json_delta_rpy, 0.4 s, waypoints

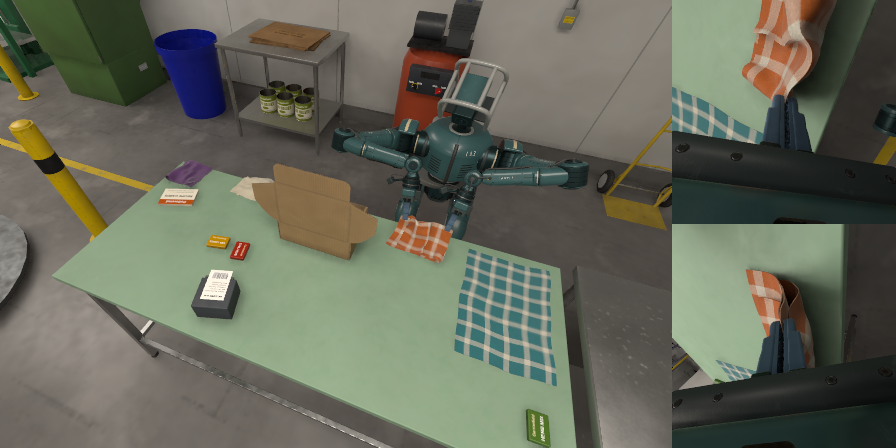R 399 -116 904, 48 11 -87, -88 1 -48, 3. L 399 53 906, 48 -15 -87, -87 1 -48, 2. Base. Camera 1365 -72 1857, -64 -22 -74, -35 94 2

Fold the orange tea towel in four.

{"right": {"position": {"x": -37.9, "y": 0.0, "z": -40.3}, "rotation": {"roll": -0.1, "pitch": 2.8, "yaw": 0.0}, "grip": 0.00}, "left": {"position": {"x": -37.9, "y": 1.0, "z": -40.2}, "rotation": {"roll": 0.4, "pitch": 2.3, "yaw": 0.0}, "grip": 0.00}, "base": {"forward": 0.0, "left": -0.1, "turn_left": 0.0}}
